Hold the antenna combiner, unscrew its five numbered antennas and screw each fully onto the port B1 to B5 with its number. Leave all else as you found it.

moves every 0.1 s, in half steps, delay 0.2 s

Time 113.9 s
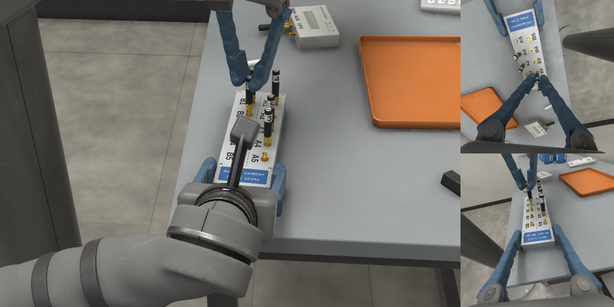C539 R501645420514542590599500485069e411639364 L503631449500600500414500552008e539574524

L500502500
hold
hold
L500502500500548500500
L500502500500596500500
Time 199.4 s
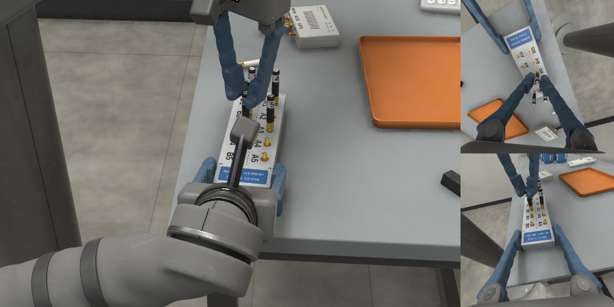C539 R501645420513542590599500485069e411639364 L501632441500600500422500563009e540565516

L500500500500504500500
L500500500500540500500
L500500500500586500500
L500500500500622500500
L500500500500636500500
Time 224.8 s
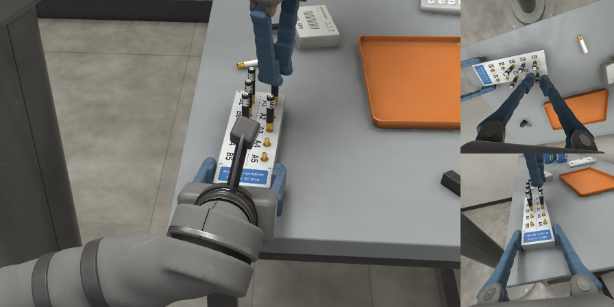C539 R501645420513542590599500485069e411639363 L511632455500600500575500567014e538547532

L500500500500642500500
L500500500499642502500
L500500500500642500500e493466492
L500500500500642500500e493466490
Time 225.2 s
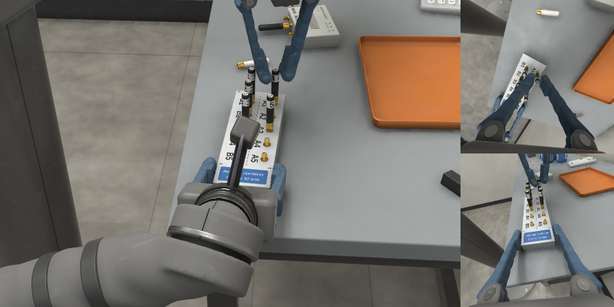C539 R501645420513542590599500485069e411639363 L511632455500600500600500497014e537542530

L500498500500642500500e493466490
L500500500500644500500e493470490
L500500500500644500500
L500500500500644500500
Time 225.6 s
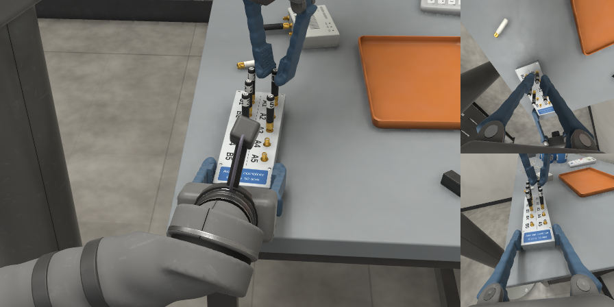C539 R501645420513542590599500485069e411639363 L511632455500600500555500416014e536536528

L499500502502642501500
L500500500500642500500
L502500501500642500500
L500500500500642500500
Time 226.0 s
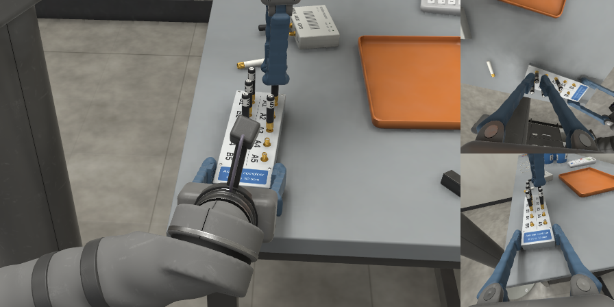C539 R501645420513542590599500485069e411639363 L511632455500600500472500404014e535532527

L500500500500634500500
L500500500500596500500
hold
hold
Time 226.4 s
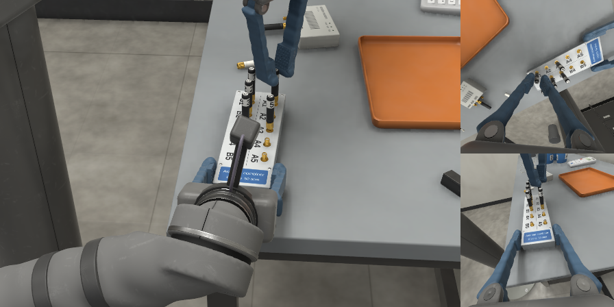C539 R501645420513542590599500485069e411639363 L511632455500600500412500452014e534529526

hold
hold
L500500500500500500487
hold
hold
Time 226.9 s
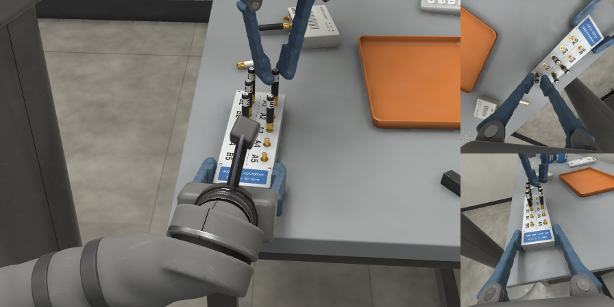C539 R501645420513542590599500485069e411639363 L511632455500600500409500458014e533528526

hold
hold
hold
L500498500500492500500
L500498500500452500500
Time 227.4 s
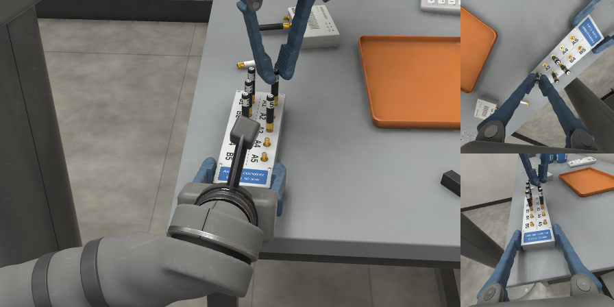C539 R501645420513542590599500485069e411639363 L511632455500600500409500458008e534528526

L500498500500406500500
L500498500500374500500e505514504
L500498500500362500500e505516504
L500500500500358500500e506518505
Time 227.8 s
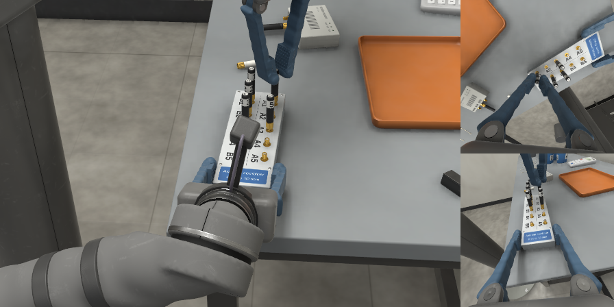C539 R501645420513542590599500485069e411639363 L511632455500600500444500417008e534530527

L500500500500358500500
L498500499500358500500
L498498499500358500500
L498498499499358502500
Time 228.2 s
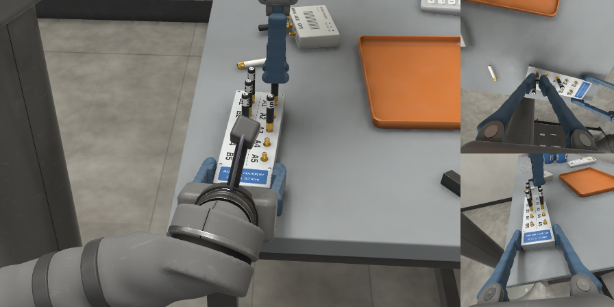C539 R501645420513542590599500485069e411639363 L511632455500600500516500401008e535534528

L498500499499358502500
L500500500499358502500
L501500498500358500500e505524506
L501498498500358500500
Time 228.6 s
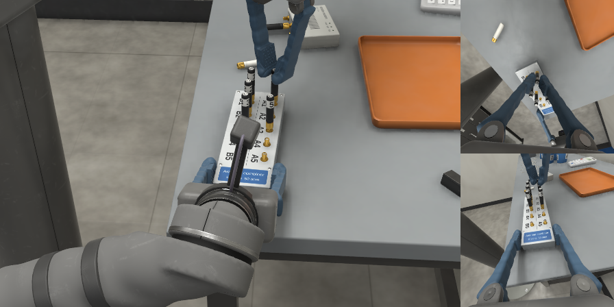C539 R501645420513542590599500485069e411639363 L511632455500600500585500447008e536539530

L498498499500358500500
L498500499500358500500
L498500499500358500500
L501500498500358500500
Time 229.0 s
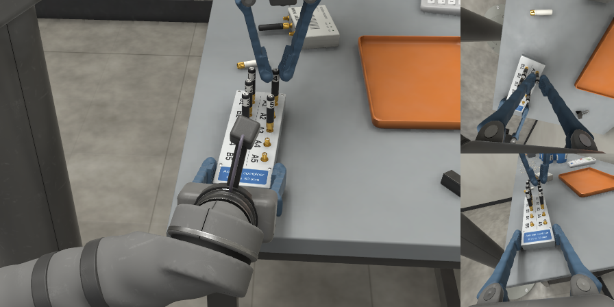C539 R501645420513542590599500485069e411639363 L511632455500600500595500530008e537544531

L501498498500358500500
L501498498500358500500e502530507
L498498499500356500500e502530507
L498500499500356500500e502532507
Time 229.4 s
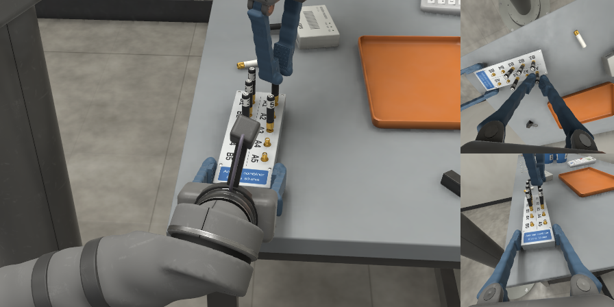C539 R501645420513542590599500485069e411639363 L511632455500600500540500592008e538550532

L498500499500358500500e502536507
L500500500500358500500e502536507
L500498500500366500500
L500500500500406500500
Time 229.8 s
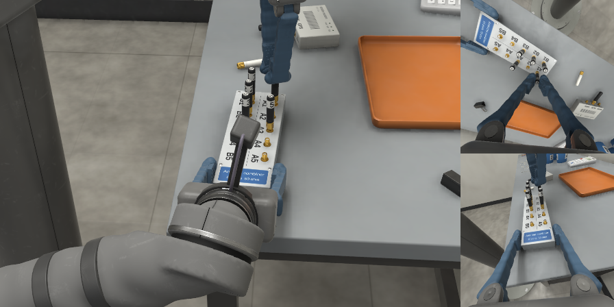C539 R501645420513542590599500485069e411639363 L511632455500600500456500590008e538556533

L500500500500452500500
hold
hold
hold
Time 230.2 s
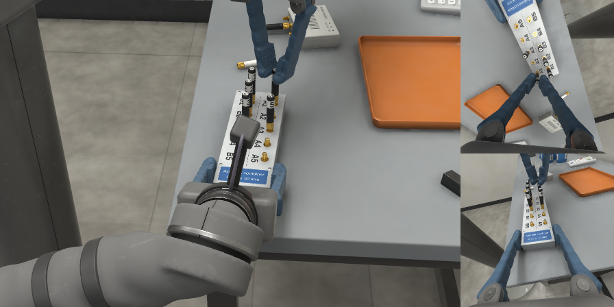C539 R501645420513543589599500485069e411639363 L511632455500600500424500565008e538559533

L500498500500500500510
L500498500500500500505
hold
hold
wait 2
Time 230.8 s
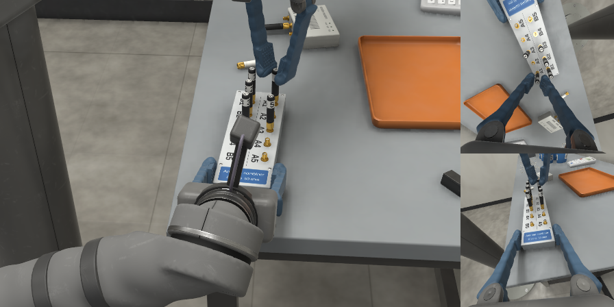C539 R501645420513542590599500485069e411639363 L512632455500600500424500565014e538559533

L500502500500508500500
L500500500500548500500
L500500500500592500500
L500500500500626500500
L500500500500638500500
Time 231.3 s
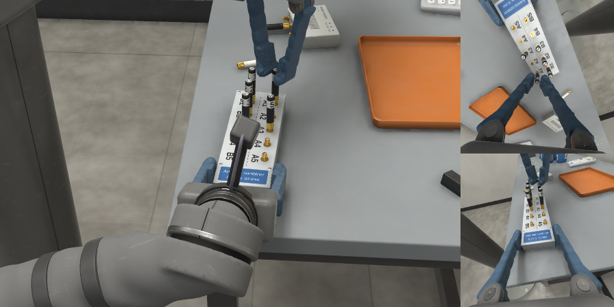C539 R501645420513542590599500485069e411639363 L511632455500600500441500581014e538557533

L499500502500642500500
L500500500500642500500e496458495
L500498500500642500500
L500498500500642500500
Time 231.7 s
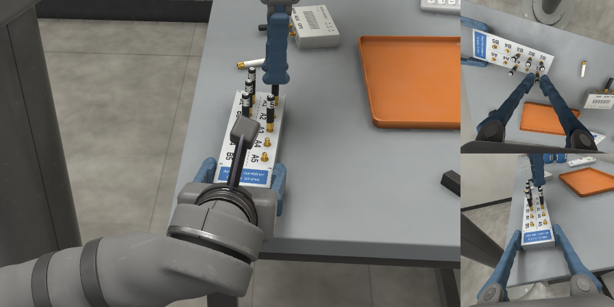C539 R501645420513542590599500485069e411639363 L511632455500600500521500598014e538551532

L500500500500642500500
L500500500502642501500
L500500500500642500500
L500498500500642500500
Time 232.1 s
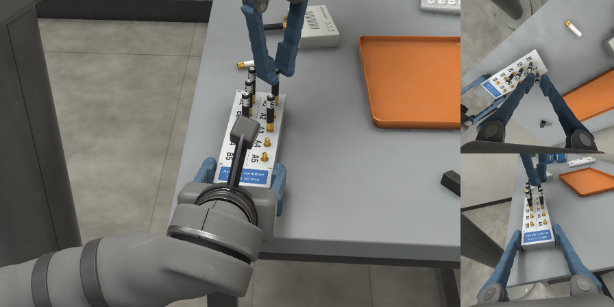C539 R501645420513542590599500485069e411639363 L511632455500600500588500548014e537545531

L499500502499642502500
L500500500500642500500e493466492
L500500500500642500500e493466490
L500500500500642500500e493466490
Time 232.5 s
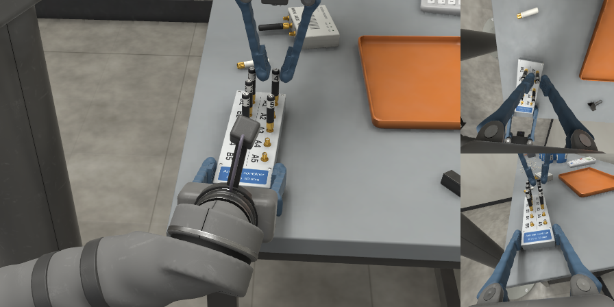C539 R501645420513542590599500485069e411639363 L511632455500600500594500465014e537540530

L500500500502642501500
L502500501502642501500
L500498500500642500500
L500500500500642500500
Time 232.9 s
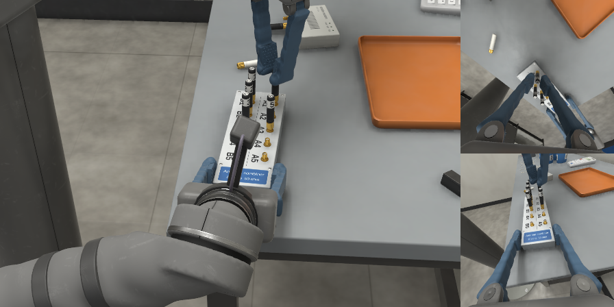C539 R501645420513542590599500485069e411639364 L511632455500600500535500406014e535535528

L500500500500642500500
L500500500500642500500
L500498500500642500500
L500500500500634500500
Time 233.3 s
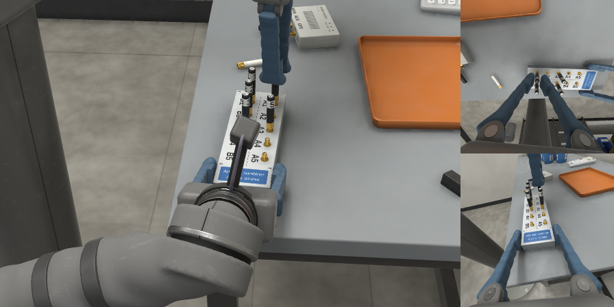C539 R501645420513542590599500485069e411639364 L511632455500600500452500412014e534531527

L500500500500596500500
hold
hold
hold
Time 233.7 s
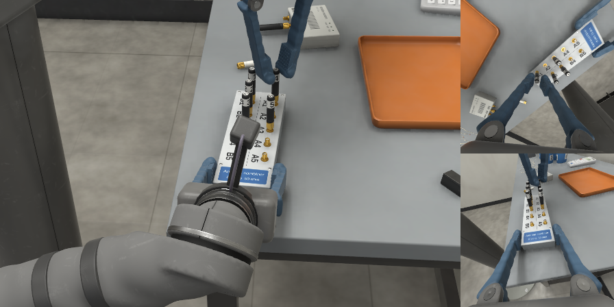C539 R501645420513542590599500485069e411639364 L511632455500600500410500457014e533528526

hold
L500500500500500500487
hold
hold
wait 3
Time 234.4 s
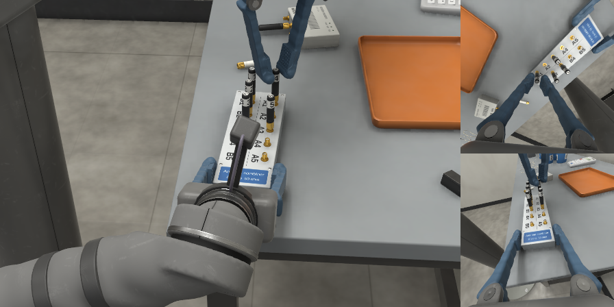C539 R501645420513542590599500485069e411639364 L511632455500600500409500458009e533528526

L500500500500492500500
L500500500500452500500
L500500500500406500500e503508502
L500500500500374500500
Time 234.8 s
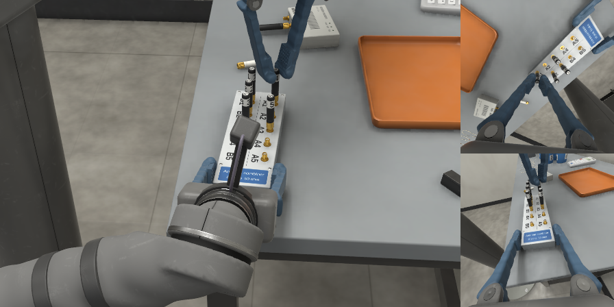C539 R501645420513542590599500485069e411639363 L511632455500600500413500451008e534529526

L500500500500362500500
L500500500500358500500
L500500500500358500500
L500500500500358500500
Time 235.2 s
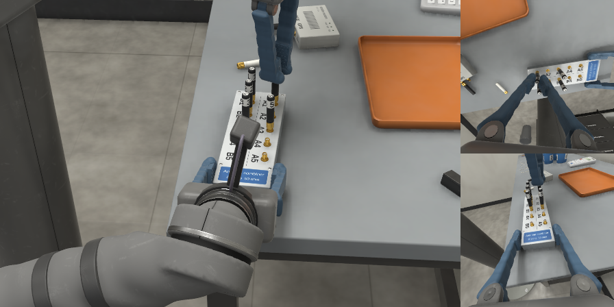C539 R501645420513542590599500485069e411639363 L511632455500600500473500404008e534532527

L500500500500358500500
L500500500499358502500e506522509
L500500500499358502500
L500500500500358500500
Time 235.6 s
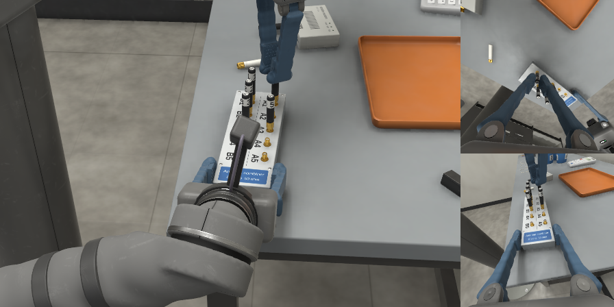C539 R501645420513542590599500485069e411639364 L512632455500600500555500417008e536536529

L500500500500358500500
L500500500500358500500
L500500500500358500500
L500500500500358500500
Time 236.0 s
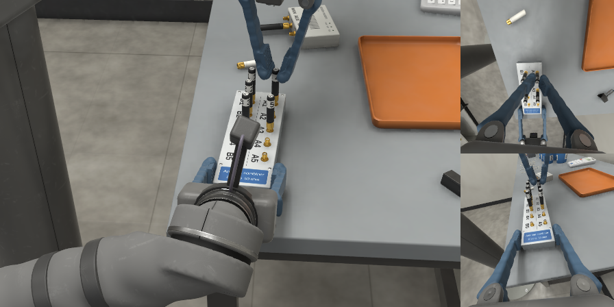C539 R501645420513542590599500485069e411639364 L512632455500600500599500487008e537541530

L500500500500358500500
L500500500500358500500
L500500500500358500500e504528505
L500500500500358500500
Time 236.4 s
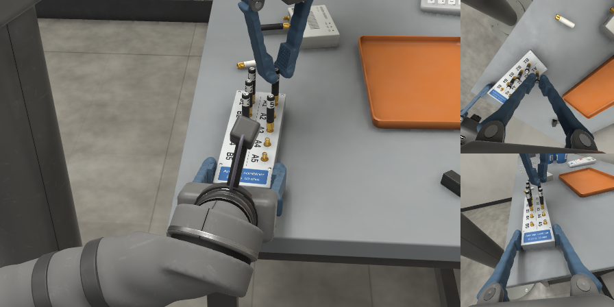C539 R501645420513542590599500485069e411639364 L512632455500600500574500567008e538547532

L500500500500356500500
L500500500500356500500
L498500499500358500500
L498500499500358500500
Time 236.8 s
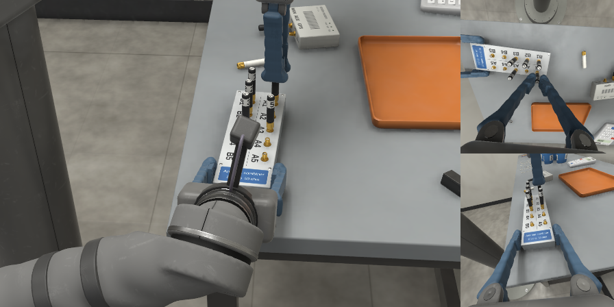C539 R501645420513542590599500485069e411639364 L512632455500600500498500600008e538553533

L498500499500366500500e500532503
L500500500500406500500
L500500500500452500500
hold
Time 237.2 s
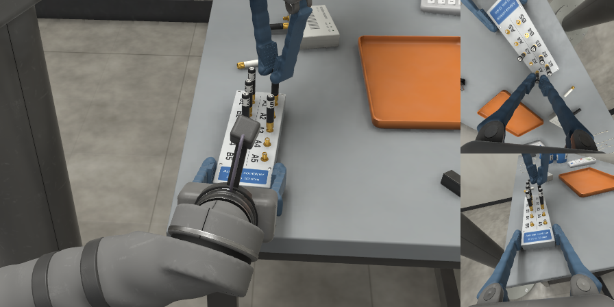C539 R501645420513542590599500485069e411639363 L511632455500600500428500569008e538558534

hold
hold
L500500500500500500510
L500500500500500500505
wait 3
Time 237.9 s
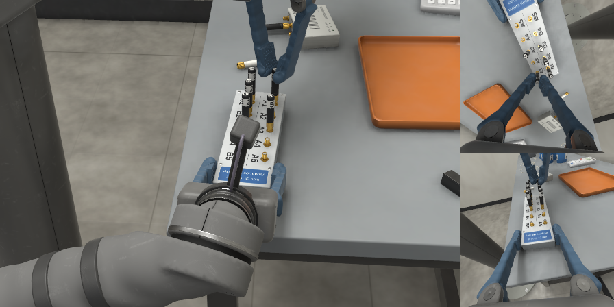C539 R501645420513542590599500485069e411639363 L512632455500600500424500565008e538559534

hold
L500500500500508500500
L500500500500548500500
L500500500500592500500
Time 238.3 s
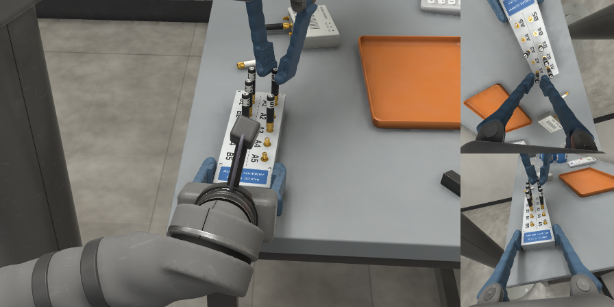C539 R501645420513542590599500485069e411639363 L512632455500600500424500565014e538559534

L500500500500626500500
L500500500500638500500
L500498500500642500500
L500500500500642500500e498460493
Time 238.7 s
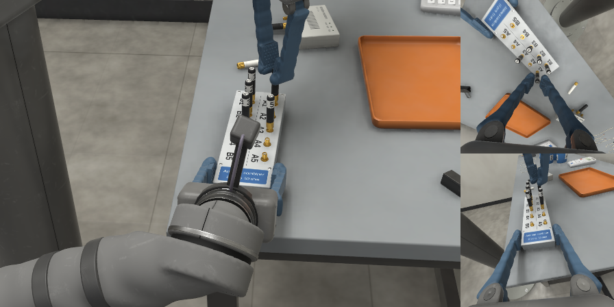C539 R501645420513542590599500485069e411639363 L511632455500600500468500595014e538554533

L500500500500642500500e496460492
L500500500500642500500e496462492
L500498500500642500500e495466494
L500498500500642500500e495466494
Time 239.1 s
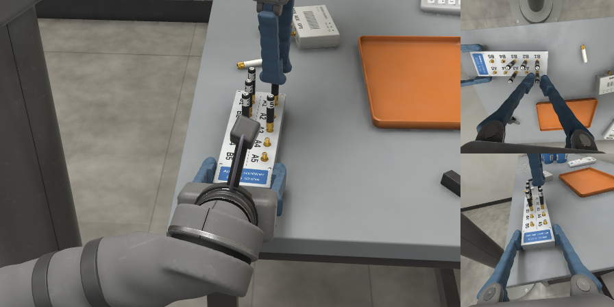C539 R501645420513542590599500485069e411639363 L512632455501600500551500586014e538547532

L500500500502642501500
L500500500502642501500
L500500500499642502500
L500500500499642502500
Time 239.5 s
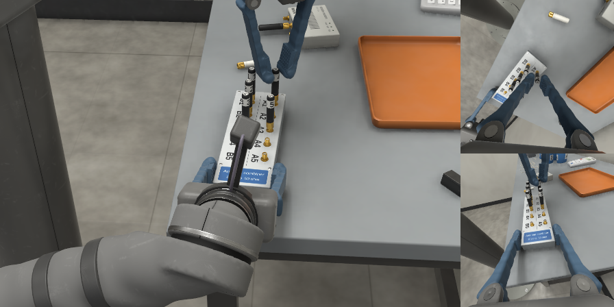C539 R501645420513542590599500485069e411639363 L511632455500600501600500507014e537542530

L500500500499642502500
L500500500500642500500
L500498500500642500500e493468490
L500500500500642500500e491468488
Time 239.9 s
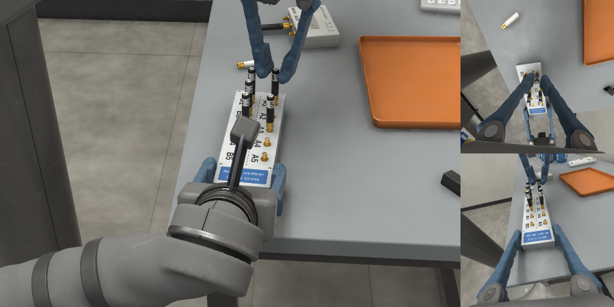C539 R501645420513542590599500485069e411639363 L511632455500600500578500437014e536537529

L500500500500642500500
L500500500500642500500
L500500500500642500500
L500500500500642500500
